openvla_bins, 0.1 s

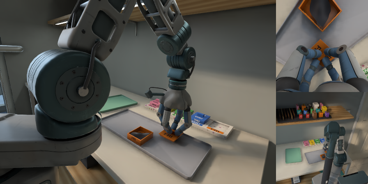R 126 138 543, -5 96 29, 67 -18 72, 9, tips 0 -14 154, 21 0 157, 0 13 154, -23 0 157. Base. Camera 1102, 5 -96 -28

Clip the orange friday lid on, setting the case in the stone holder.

115 123 125 127 127 127 0 128 128 128 128 128 128 128 128 128 129 128 128 128 128 128
